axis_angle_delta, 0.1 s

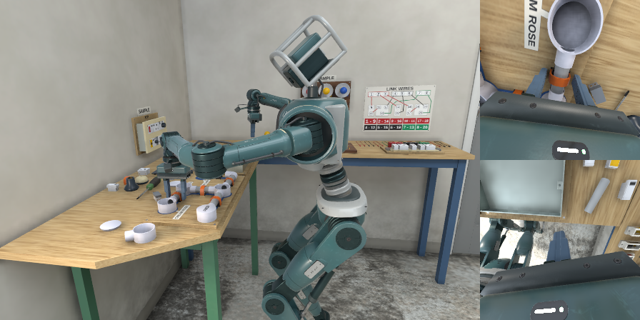R 326 -385 1003, 5 1 -100, 31 -95 0, 0. L 513 197 881, 0 1 -100, 100 2 0, 50. Base. Camera 58 1099 1277, 22 -94 -26, -98 -21 -4

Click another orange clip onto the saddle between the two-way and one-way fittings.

right position: 0.0 0.0 0.0
left position: 0.0 0.0 0.0; rotation: 0.14 0.99 0.02 0.4; gripper: 5.2
base: 0.0 0.0 0.0
